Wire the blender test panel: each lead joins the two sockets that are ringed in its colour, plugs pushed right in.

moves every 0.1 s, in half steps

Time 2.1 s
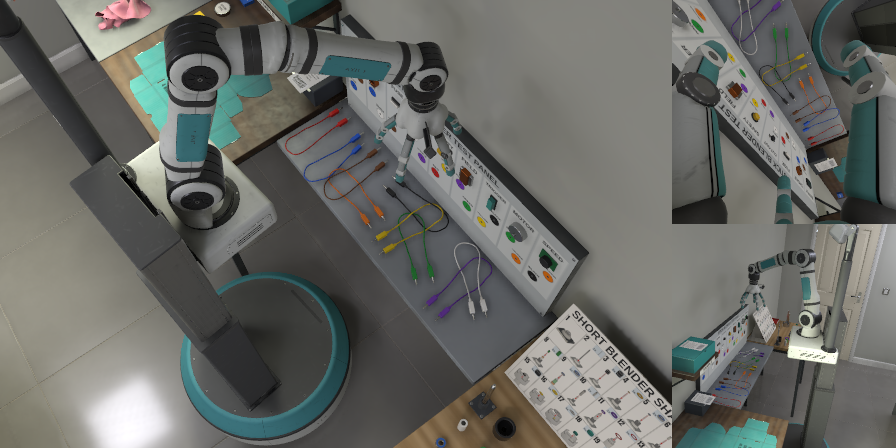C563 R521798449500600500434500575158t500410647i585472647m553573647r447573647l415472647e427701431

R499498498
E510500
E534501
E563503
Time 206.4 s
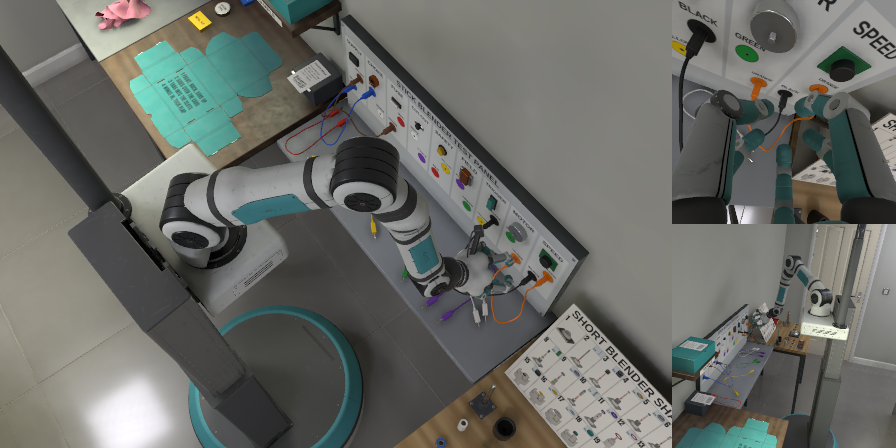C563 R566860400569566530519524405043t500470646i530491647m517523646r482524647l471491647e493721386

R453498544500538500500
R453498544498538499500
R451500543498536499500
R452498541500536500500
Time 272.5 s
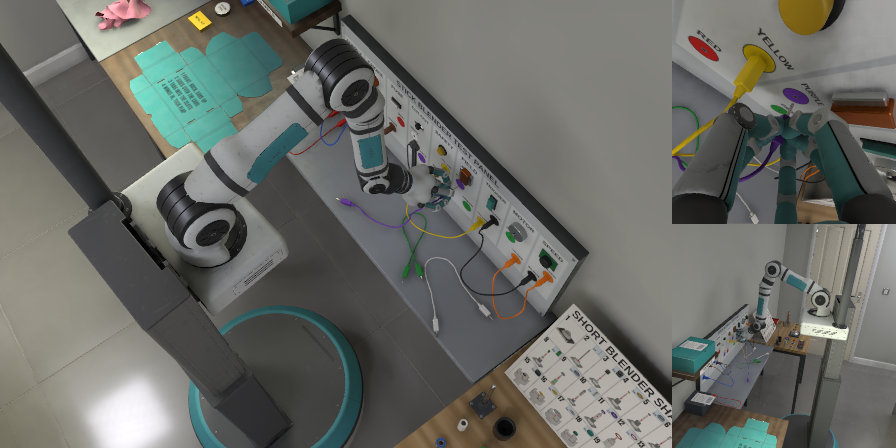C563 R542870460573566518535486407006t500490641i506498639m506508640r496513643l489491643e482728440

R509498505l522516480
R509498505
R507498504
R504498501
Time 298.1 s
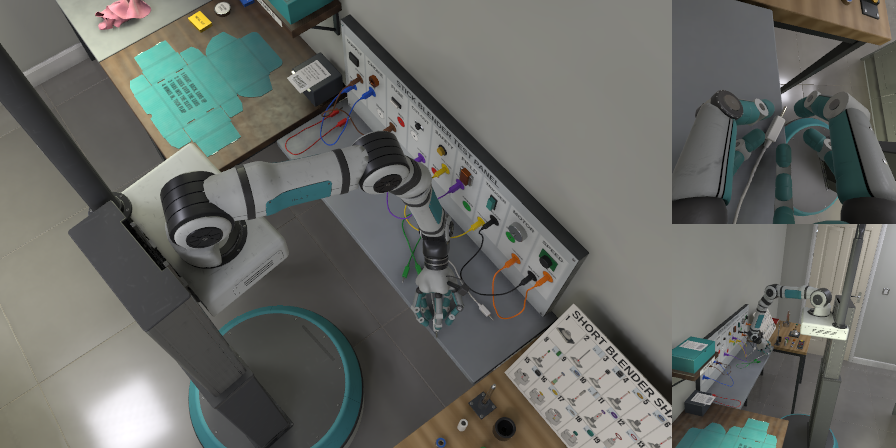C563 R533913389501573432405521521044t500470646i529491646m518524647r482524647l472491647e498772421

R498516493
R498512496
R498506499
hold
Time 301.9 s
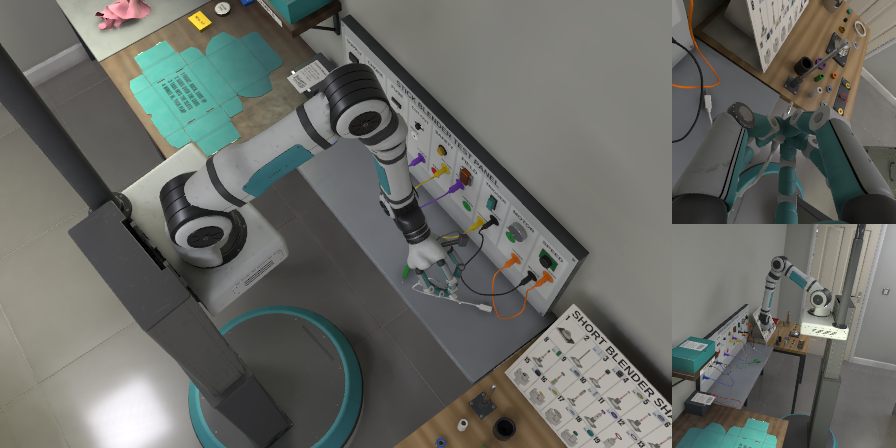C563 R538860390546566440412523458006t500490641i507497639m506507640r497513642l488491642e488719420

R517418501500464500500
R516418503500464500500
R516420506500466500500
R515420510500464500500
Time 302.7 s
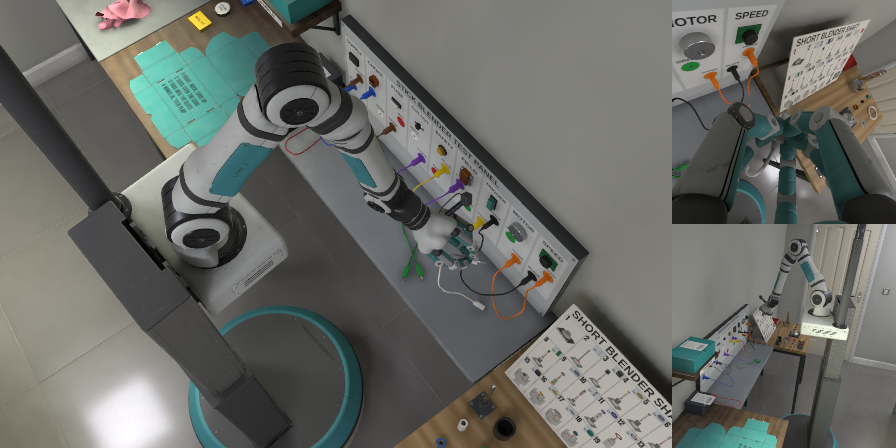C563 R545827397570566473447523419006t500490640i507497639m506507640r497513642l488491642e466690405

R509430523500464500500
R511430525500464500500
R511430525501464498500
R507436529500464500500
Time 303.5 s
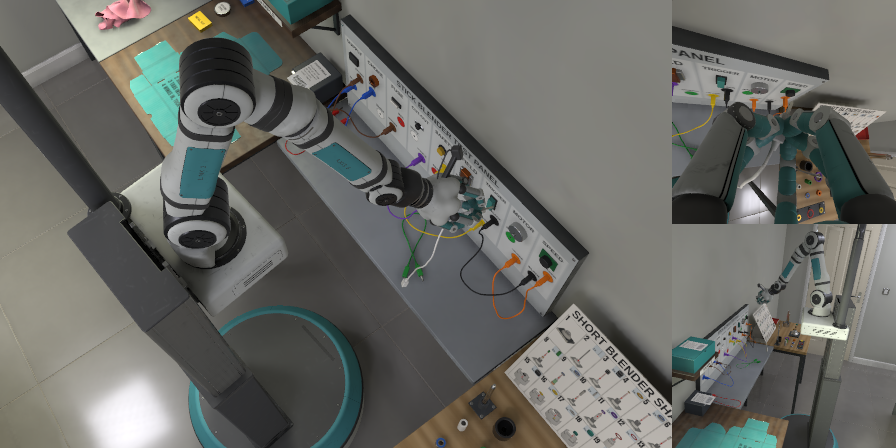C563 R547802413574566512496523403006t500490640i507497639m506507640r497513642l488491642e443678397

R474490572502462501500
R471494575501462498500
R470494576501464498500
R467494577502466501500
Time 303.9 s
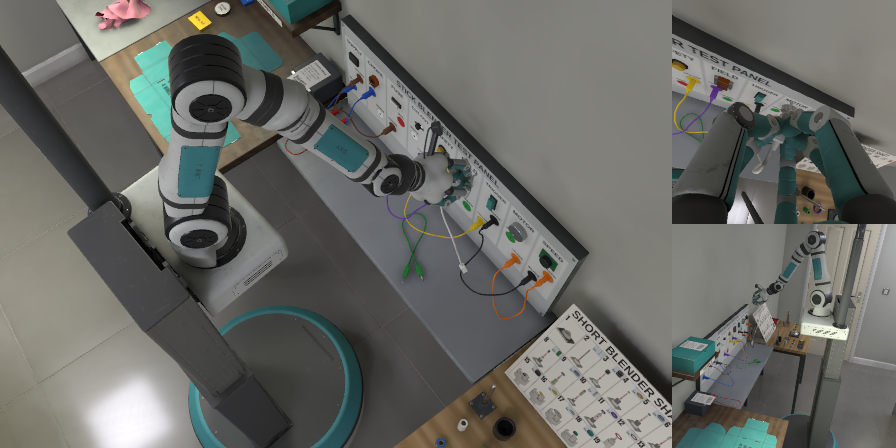C563 R542801427569566530519523405006t500490640i507497639m506507640r497513642l488491642e440677398

R463496578502470501500
R457500582500478500500
R452502585500486500500
R446504586
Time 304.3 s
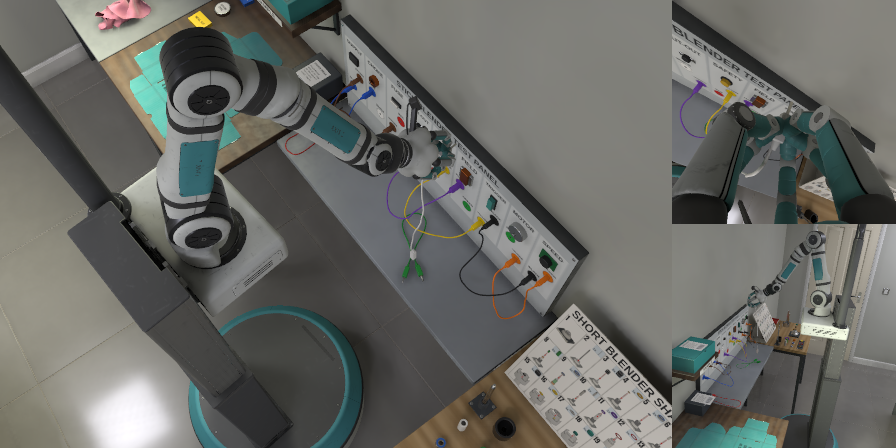C563 R533801445562566542537523410006t500490640i507497639m506507640r497513642l488491642e437676401

R444506586503498500500
R441506586
R442508585
R443516583
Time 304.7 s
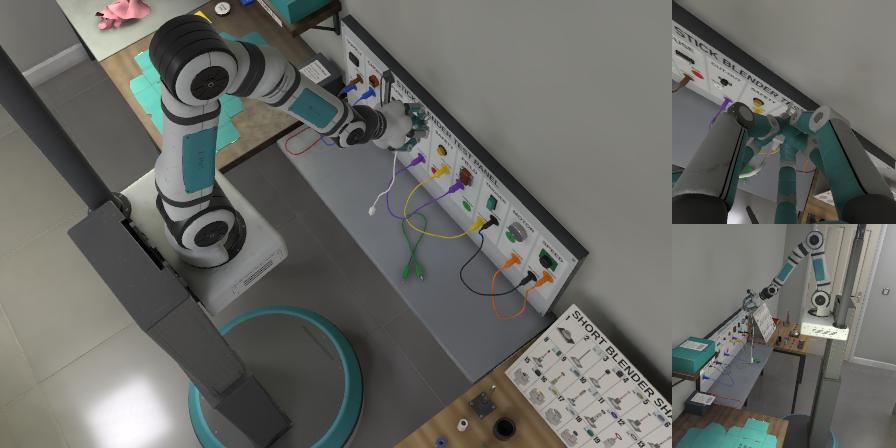C563 R520802467562565543538523410006t500490640i507497639m506507640r497513642l488491642e435676407

R444526579
R447540573
R448550568
R447558560
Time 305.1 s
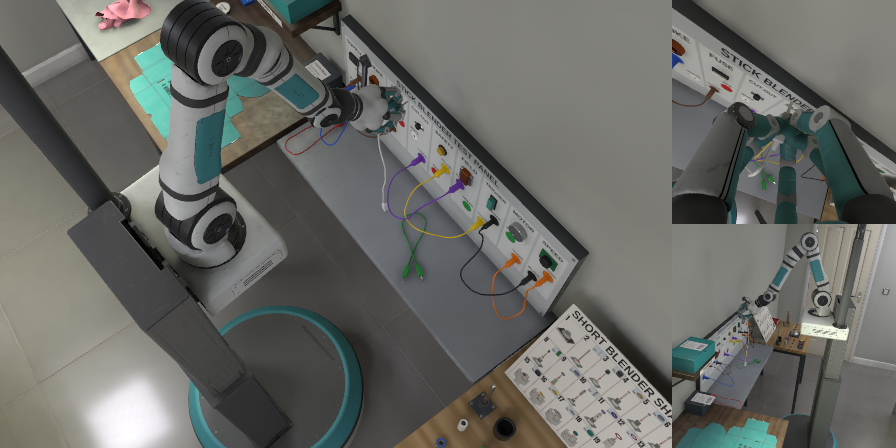C563 R508811484562566543538523410006t500490640i507497639m506507640r497513642l488491642e437680420

R443562552
R438566542
R434570536
R435572531
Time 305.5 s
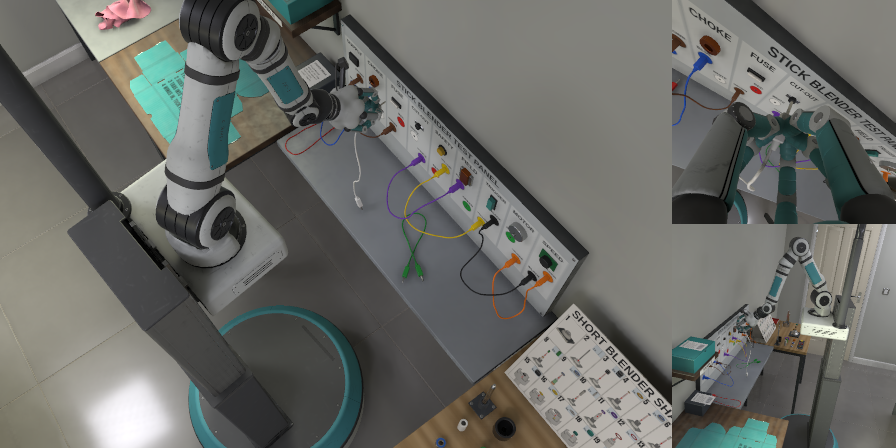C563 R495826494562565543538523410006t500490640i507497639m506507640r497513642l488491642e439688437

R439574529
R443578530
R449578533
R462574542499500502500
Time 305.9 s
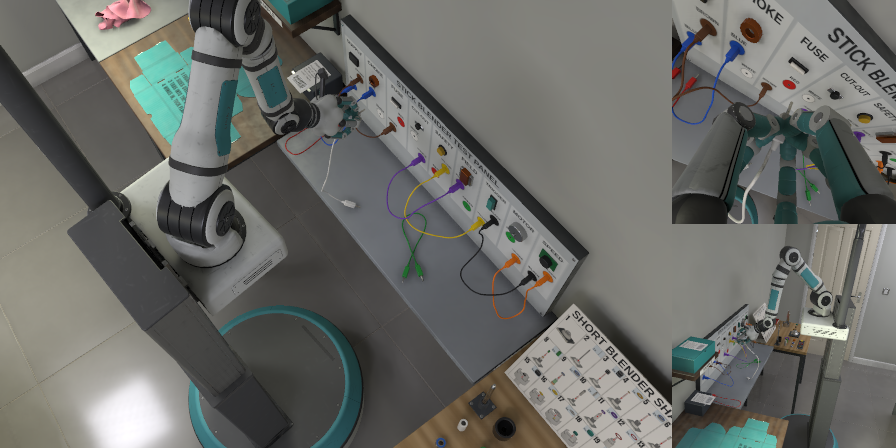C563 R482843502562565543538523410006t500490640i507497639m506507640r497513642l488491642e437702455

R478570552497502503500
R497566560498504506500
R511564564496504507500
R517568561498504506500
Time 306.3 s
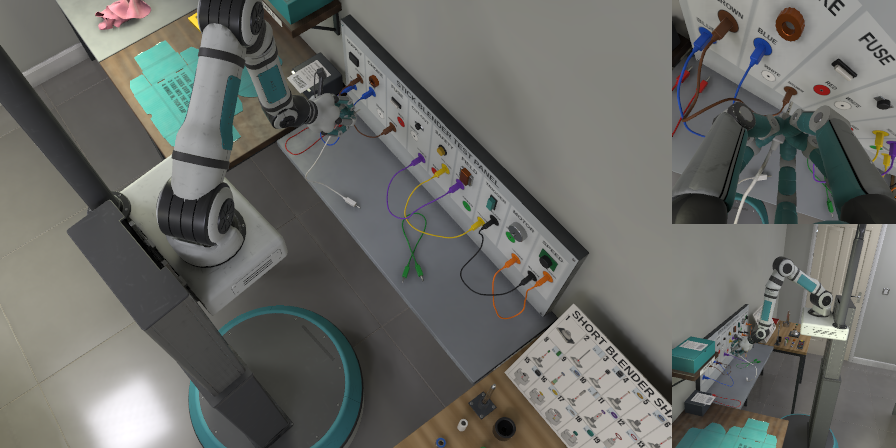C563 R481858515561568540535522409006t500490640i507497639m506507640r497513642l488491642e436716466

R517574551499502504500
R516580540
R517582530499500502500
R519574521
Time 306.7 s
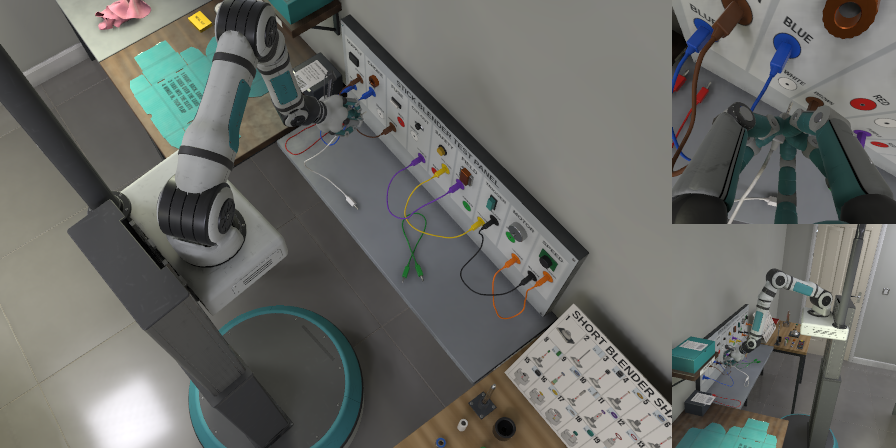C563 R485876525560570538533522408006t500490640i507497639m506507640r497513642l488491642e439734474

R521560518t500513491i481506485m487483484r511477481l524515480
R520540514
R516522509
R509508502
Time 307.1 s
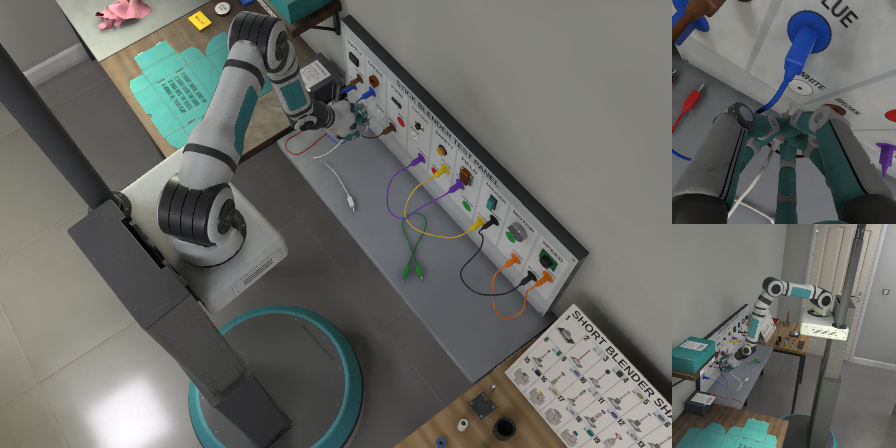C563 R489886528560570538533521408005t500490640i507497639m506507640r497513642l489491642e442744476

R503500500
hold
Rr511476481
R500498497
hold
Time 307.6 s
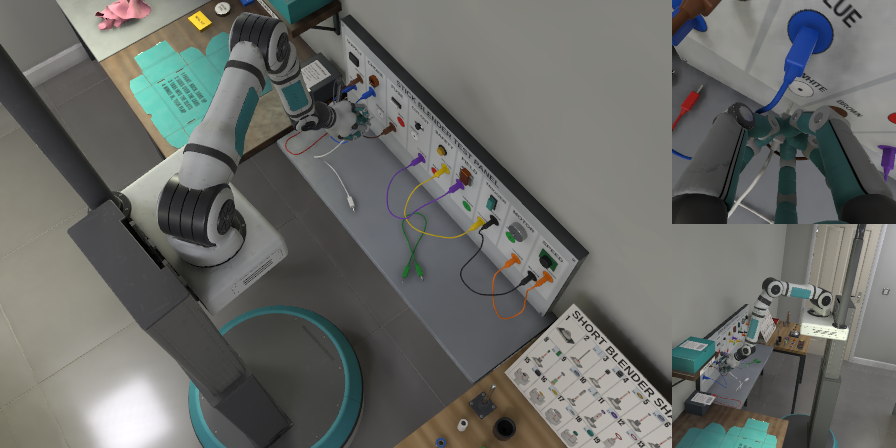C563 R489886529560570538533522408005t500490640i507497639m506507640r497513642l489491643e442745476

hold
R501498496
hold
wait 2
R506498500504500495500
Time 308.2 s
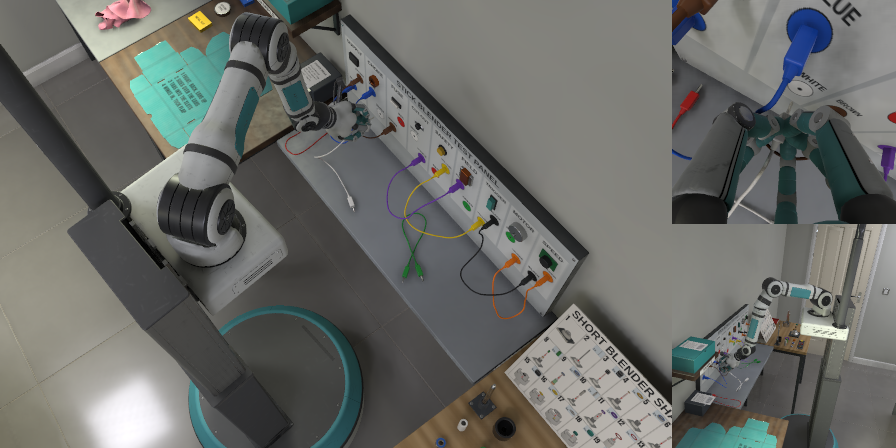C563 R489886529560570538533522408005t500490640i507497639m506507640r497513642l489491643e442745476

R513498503505502494500
R515498504504502495500
R515496504
R512496505
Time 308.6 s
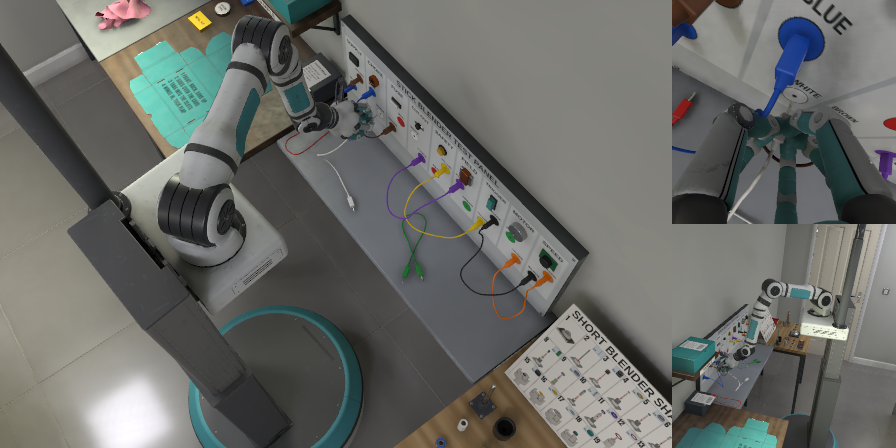C563 R492886530562567540533523409005t500490640i507497639m506507640r497513642l489491643e443746476

R509498505
R507498504
R509498502
hold
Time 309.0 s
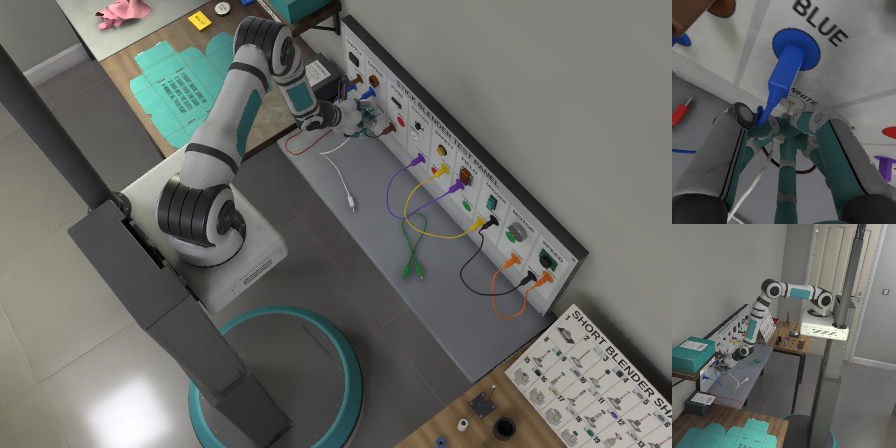C563 R494886531563567540533523409005t500490640i507497639m506507640r497513642l489491643e444747476

hold
hold
hold
hold
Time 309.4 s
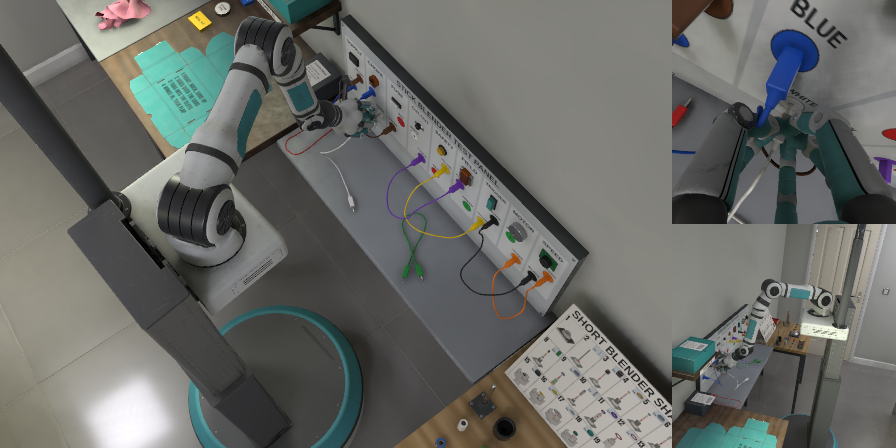C563 R494886531563567540533523409005t500490640i507497639m506507640r497513642l489491643e444747476

R504496501
R509496505t500522483i471510472m481474470r517468466l534519465
R513498506t500524480i469510468m479472466r519466462l536520461
R516498509t500524480i469510468m479472465r519466461l536520460
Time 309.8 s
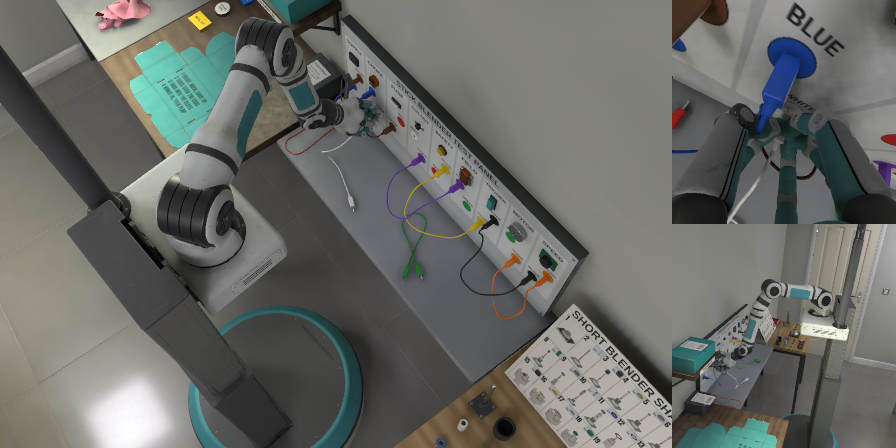C563 R496886532562567540533523409005t500491640i506498639m506507640r498513642l489491642e445748476

R518498510m479471465r519465461l536520460
R516496509
R518496510
R519498511
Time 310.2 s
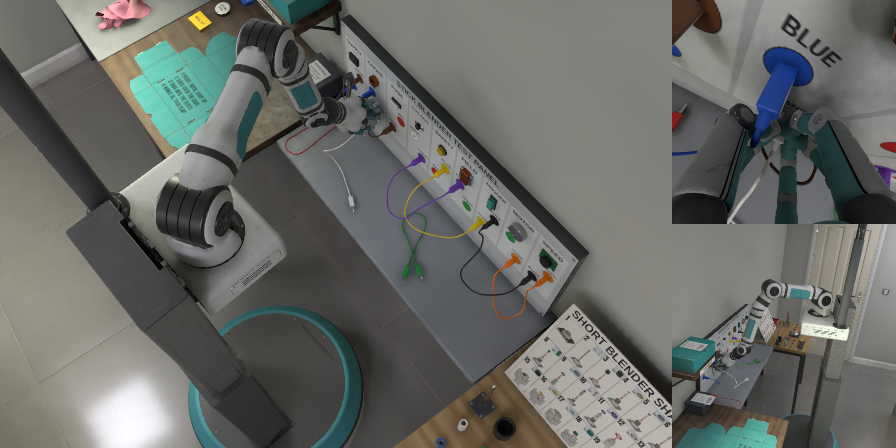C563 R497886533562568539533523408004t500491640i506498639m506507640r497513642l489491642e446748475

R518498510i469510468
hold
R506496502
R500498497i469510467r519465460
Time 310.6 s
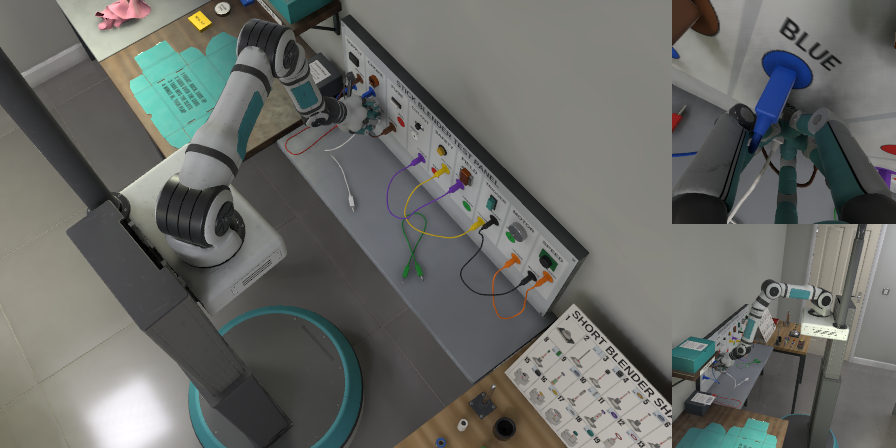C563 R497886534562568539533523408004t500491640i506498639m505508640r497513642l489491642e446748475

R498498496
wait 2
Rt500520483i473509472m481474470r518469466l534518465
Rt500505495i489503491m491488489r508483486l517510486
Rt500486504i513496504m506508503r493504501l493501500
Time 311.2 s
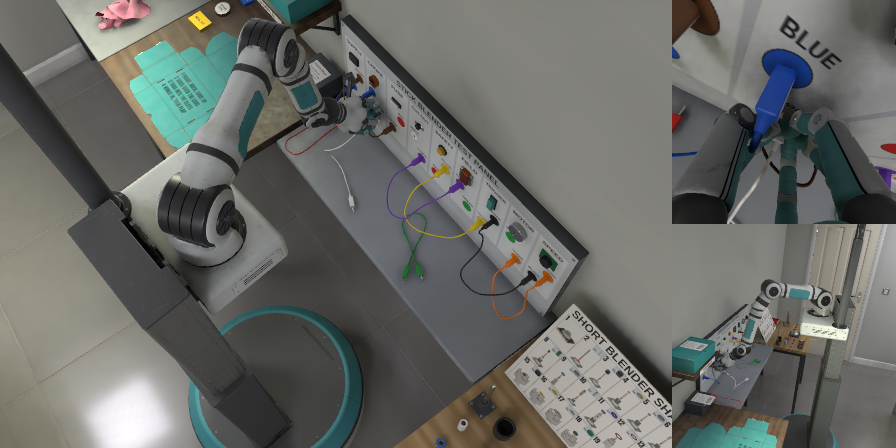C563 R497886533563567540533523409005t500491640i507498639m506507640r497513642l489491643e446748475

Rt500479506i522493507m512517506r487513504l483498504
Rt500478506l481498504
Rt500483505i517495506r487509504l482499505
Rt500490503i516496505m503505502l488500502
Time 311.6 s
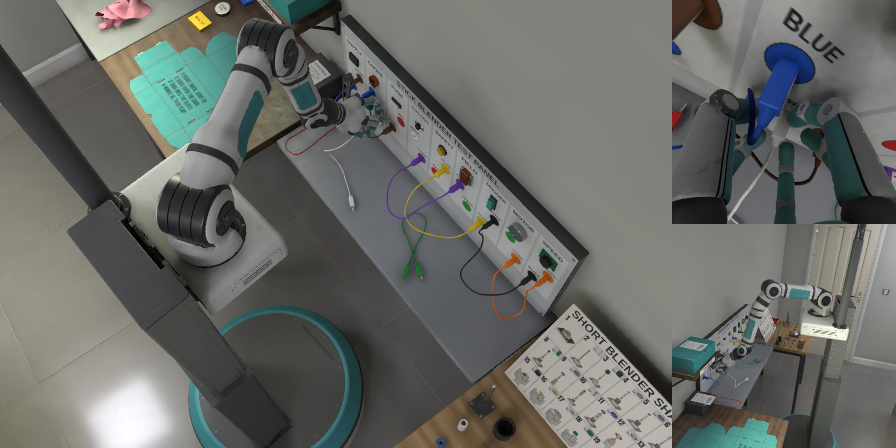C563 R496886533563567540533523409043t500468647i518494643m517522646r486524646l472490646e445748475

Ri516495505r493503501
R503494500i517495505r496502501
R501492498t500501500i519494505l499500500
R497488497t500502499i519494505l501500500
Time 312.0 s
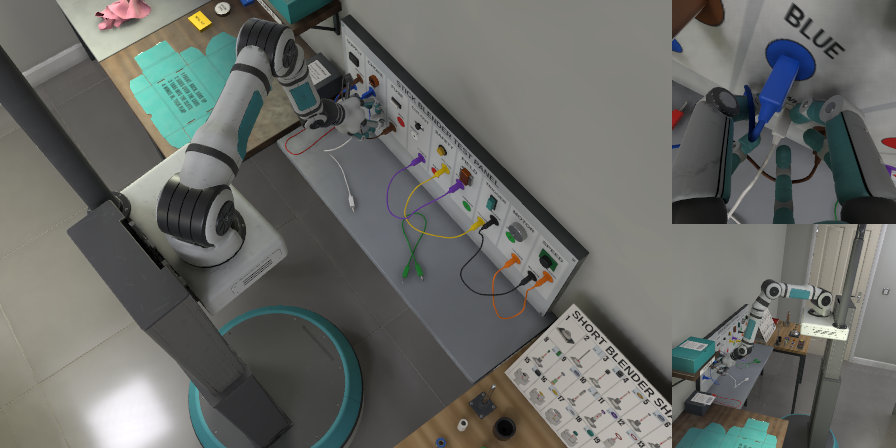C563 R496886532563567540534523409050t500463648i523492645m518524647r480526647l465491647e445748476

R491482492t500504499i519495505r499500500l503500500
R479472485t500504499i517495504r499499500l504499500
R467458475t500504499r500499500l504499500
R457442467t500503499i502499501r502499500l504500500
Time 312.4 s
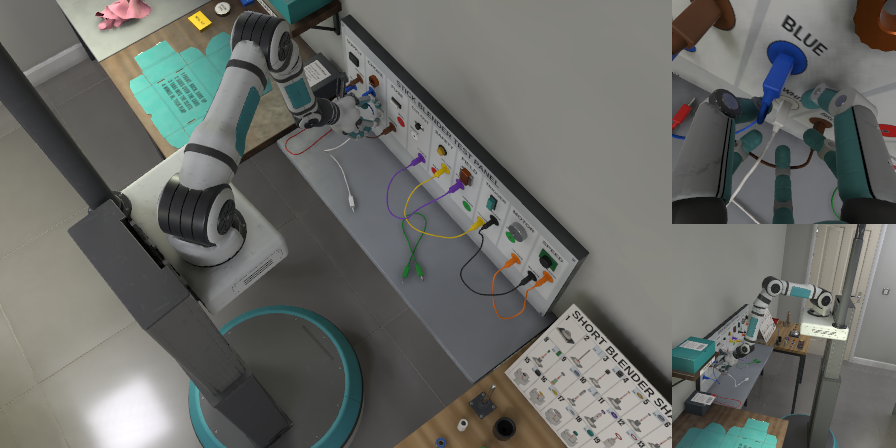C563 R492881530563567540533523409047t500468647i540487649m518524647r480525647l469490647e443741475

R456428466501500498500t500503499i491502498
R459424468501502498500i488503497
R468426473501508498500
R478440479501514498500i495502499
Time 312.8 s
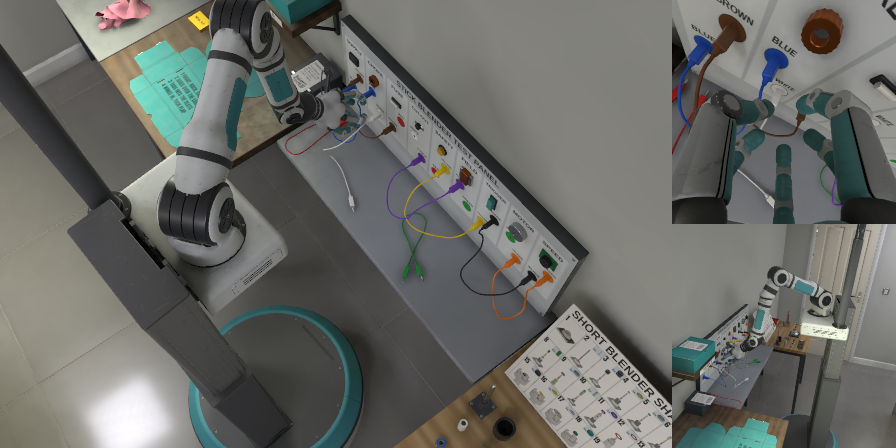C563 R483866523564566539532523408044t500470646i531490647m518524647r482525647l471491647e436726472

R487458481501522498500
R491476482501528498500
R491488482501534498500
R491496482500536500500t500499501
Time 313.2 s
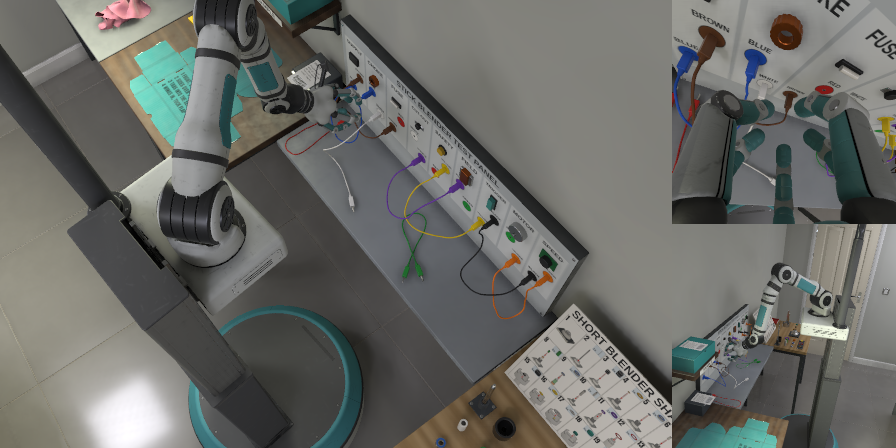C563 R481860519571565526513524404044t500471646i529491647m518524647r482525647l471491647e430722471

R493500481500536500500
R494498482498538499500
R495498481498538499500
R494498482500536500500
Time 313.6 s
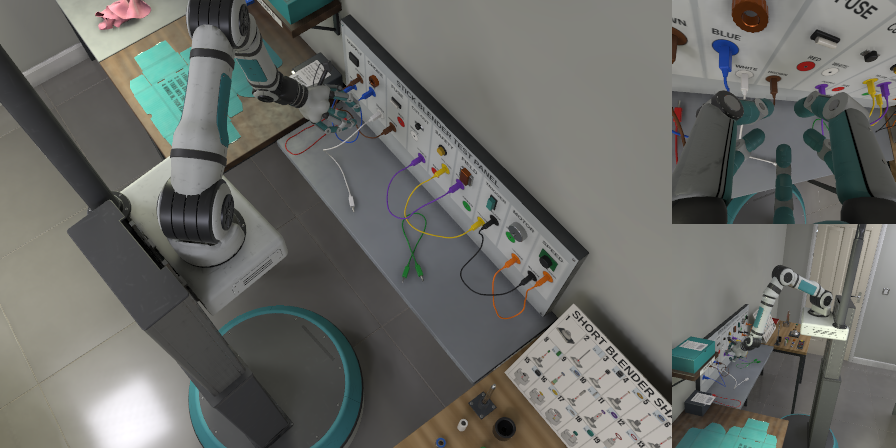C563 R480860516576565505487524404045t500470647i529491647m518524647r482525647l471491647e427725473

R495498481500536500500
R495498481500536500500
R495498481500536500500
R493498481500536500500
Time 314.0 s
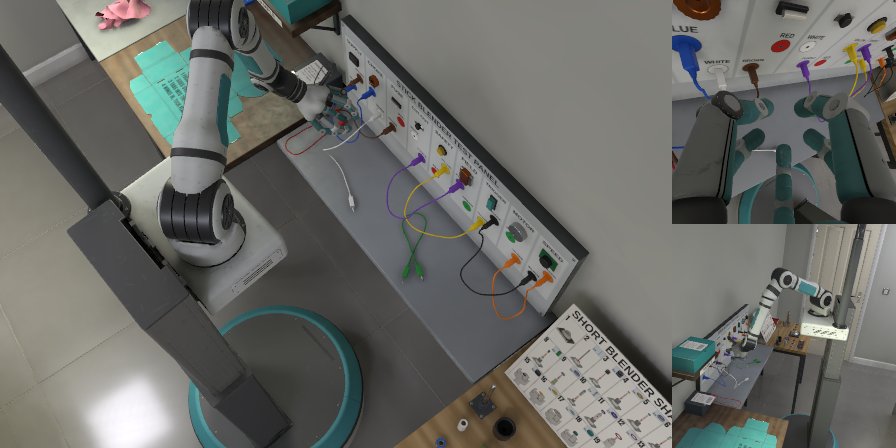C563 R479860512575565488465524410045t500470647i529491647m518524647r482525647l471491647e426728475

R493498481500538500500
R492498478500538500500
R493498474500536500500
R492498472500536500500
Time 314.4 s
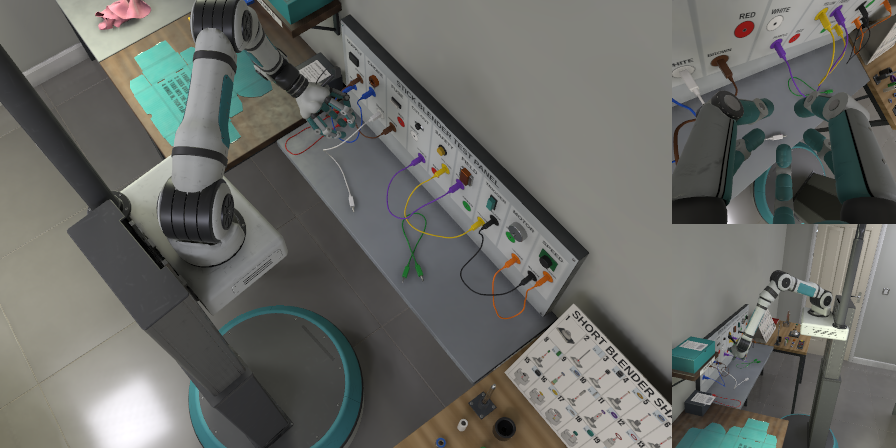C563 R477860507567565466439524425045t500470647i529491647m518524647r482525647l471491647e427731476

R490498471500536500500
R490498471500536500500
R490498471502536501500
R490502471502536501500
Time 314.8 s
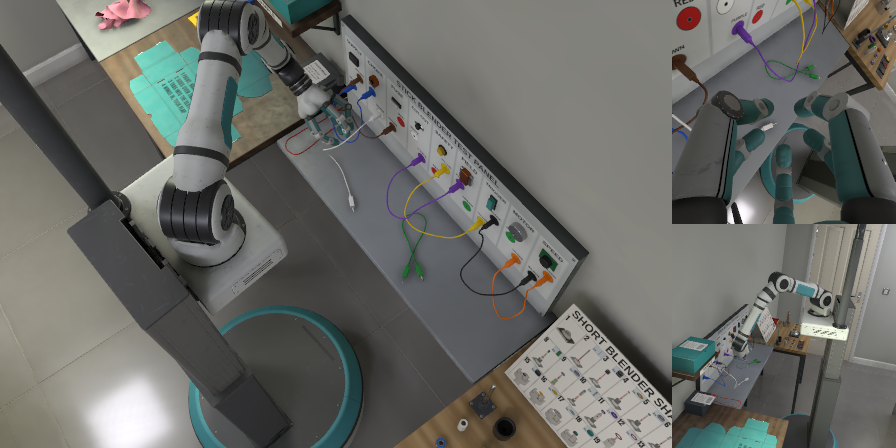C563 R474860500555566449421524444045t500470647i529491647m518524647r482525647l471491647e430734476

R490510468500536500500
R488522464500536500500
R485536462500536500500
R485546459500536500500
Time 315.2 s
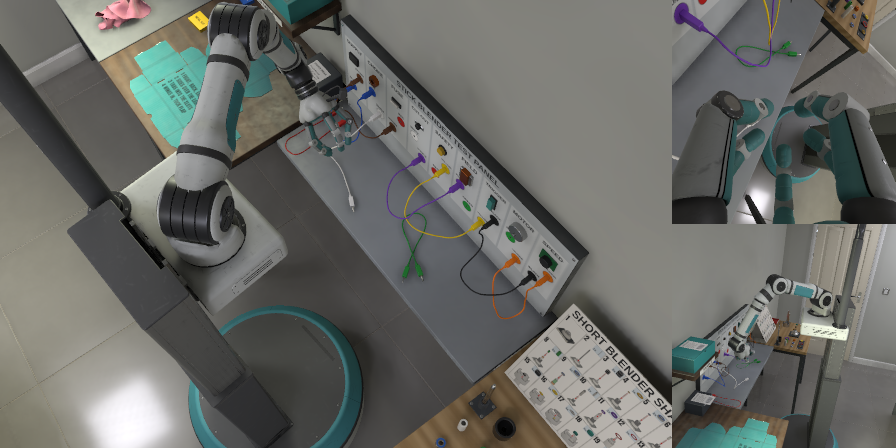C563 R471865493540566436408524468045t500470647i529491647m518524647r482525647l471491647e434739477

R484554457500536500500
R485562462500532500500
R489572467500526500500
R492582478502518501500
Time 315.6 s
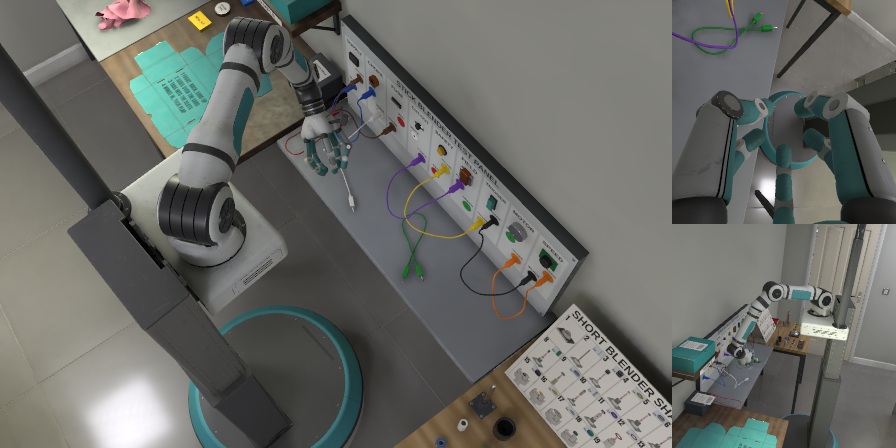C563 R468879485524565428403524490045t500470647i529491647m518524647r482525647l471491647e438751478

R496592486502510501500
R499594492502504501500
R504590498
R515576504504500501500
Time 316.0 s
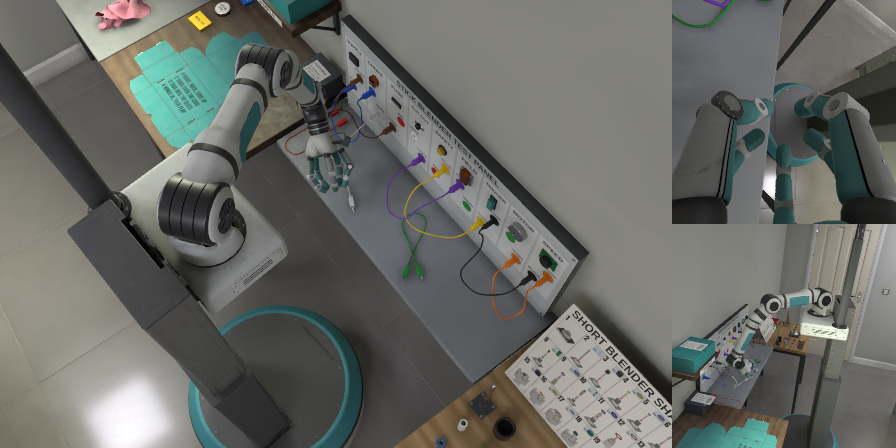C563 R467899484520566427403523495045t500470647i529491647m518524647r482525647l471491647e440771478

R526554506507500501500
R537530512512500502500
R542510515513500503500
R541500513510498503500
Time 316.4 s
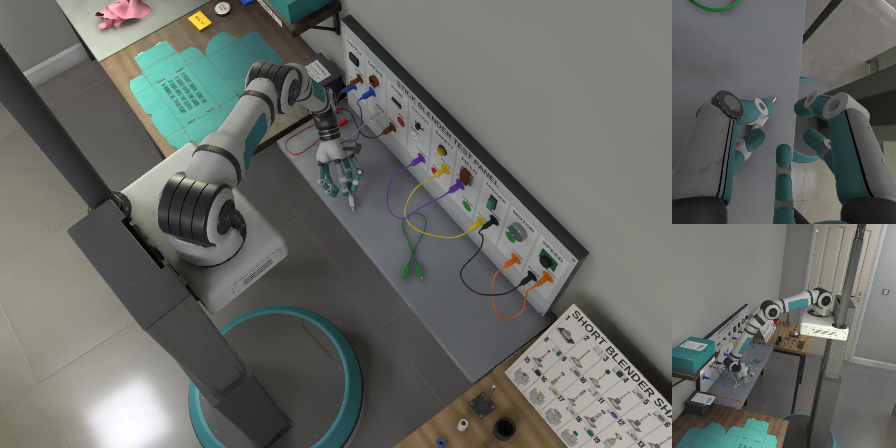C563 R473907487519570431403522496045t500470647i529491647m518524647r482525647l471491647e444779475

R532496511509498502500
R519496505
R510496501503500500500
hold
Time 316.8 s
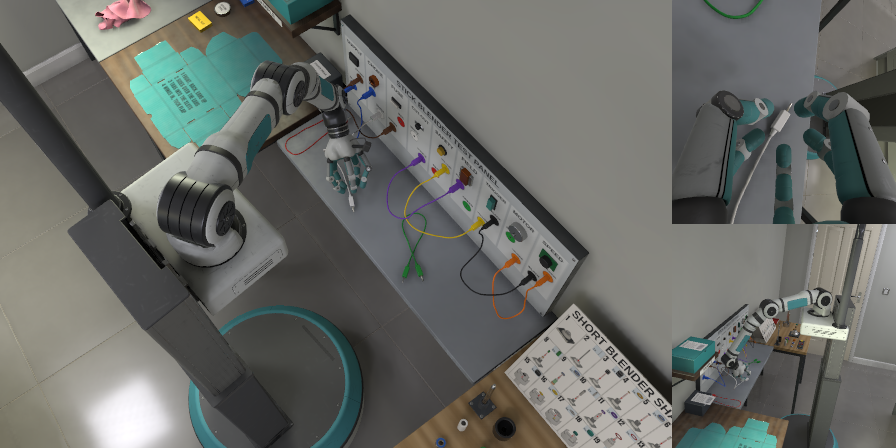C563 R480907489518573434402521497045t500470647i529491647m518524647r482525647l471491647e447778475

hold
hold
hold
R498504490
R497512482
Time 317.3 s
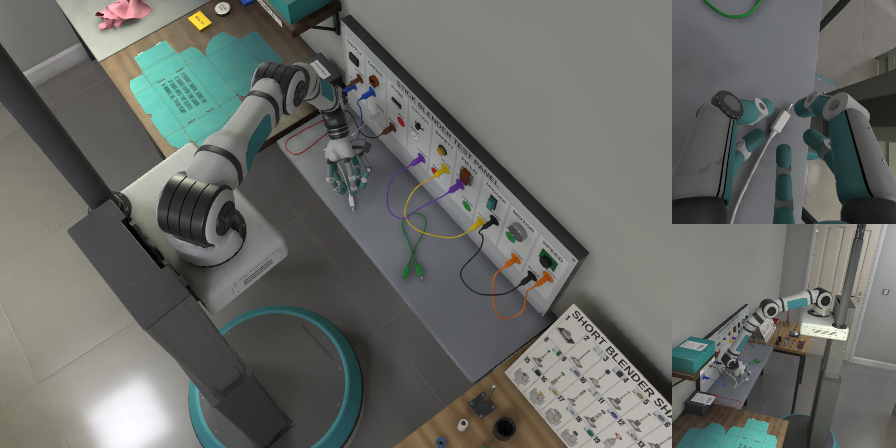C563 R479907489518573435402521497045t500470647i529491647m518524647r482525647l471491647e447778475

R495518475
R496522473
R498524477
R500522484
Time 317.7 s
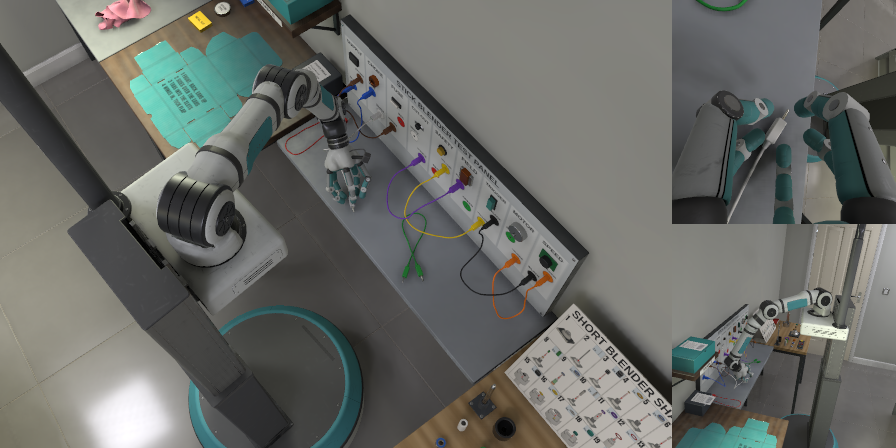C563 R479913483518573434402521497045t500470647i529491647m518524647r482525647l471491647e447780474

R499516492
R500512494
hold
Rl499500500
Rt500500499r499500500
hold
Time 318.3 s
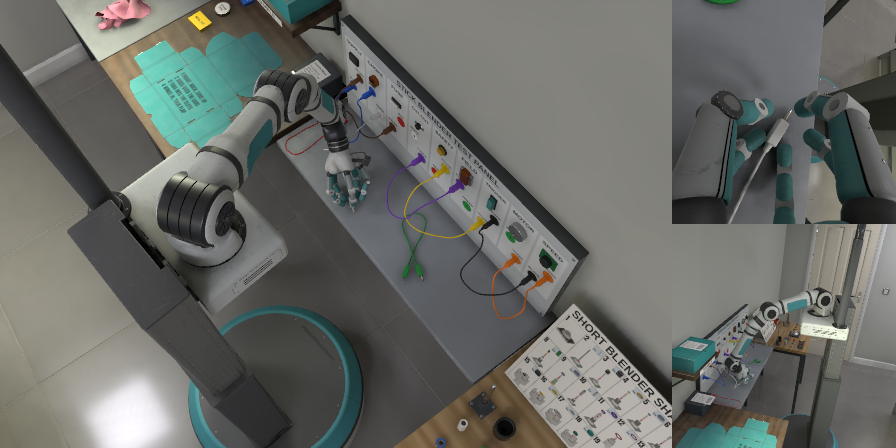C563 R479915483518573435402521497044t500470647i529491647m518524647r484524646l473491646e447783473

Rt500503500i498501500m499498500r500498500l501501500
R500504497t500507500i494502500m497496500r502496500l505502500
R500506497t500510500i491503500m495493500r504493500l508503500
Rt500506500i494502500m497496500r505493501l503502501
Rt500505500i494502500m497495500r501497501l504502501
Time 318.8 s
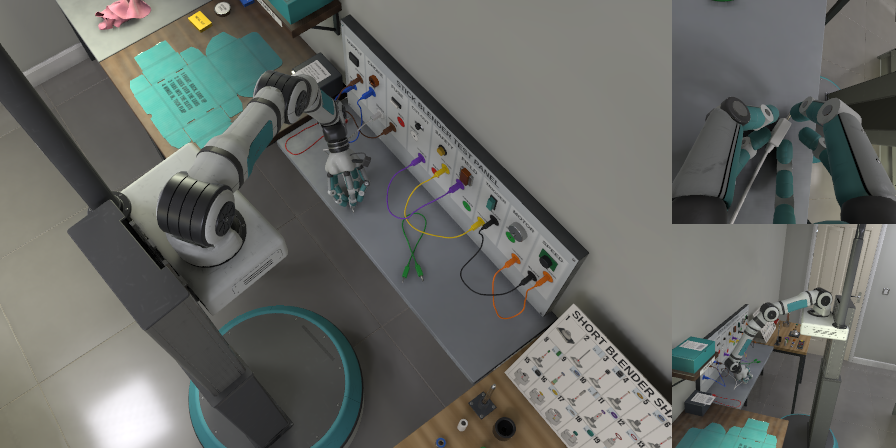C563 R479916483518573435402521497029t500478647i522493647m514519647r488518646l479492646e447784473

Rt500501500i498500499m499499499r499500500l500501500
Rt500506497i490503495m494492495r504492495l509504495
Rt500514491i479506487m487483487r511483487l520508487
Rt500521486i471509479m482476480r517474479l529511479
